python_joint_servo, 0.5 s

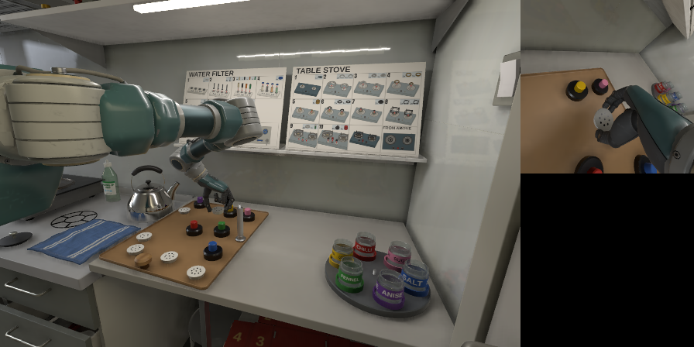R joints 88 21 -113 85 59 -89 130, 598 -94 934, 0 0 -100, 53 -85 0, 42, tips 15 17 124, 24 74 125, 6 74 125, -10 40 60, -21 41 54. Torso joints 781. Base. Camera -174 -502 1303, 92 29 -27, 31 -95 0
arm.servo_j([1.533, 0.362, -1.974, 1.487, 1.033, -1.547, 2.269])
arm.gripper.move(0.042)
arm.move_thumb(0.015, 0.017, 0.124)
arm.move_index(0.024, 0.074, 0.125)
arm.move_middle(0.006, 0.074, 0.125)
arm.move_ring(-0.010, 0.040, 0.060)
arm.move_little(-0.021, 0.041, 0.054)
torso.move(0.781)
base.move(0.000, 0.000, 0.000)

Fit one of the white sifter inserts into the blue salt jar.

arm.servo_j([1.598, 0.604, -1.949, 1.579, 1.091, -1.628, 2.298])
arm.gripper.move(0.028)
arm.move_thumb(0.015, 0.024, 0.124)
arm.move_index(0.023, 0.071, 0.124)
arm.move_middle(0.006, 0.070, 0.124)
arm.move_ring(-0.010, 0.041, 0.058)
arm.move_little(-0.021, 0.042, 0.052)
torso.move(0.785)
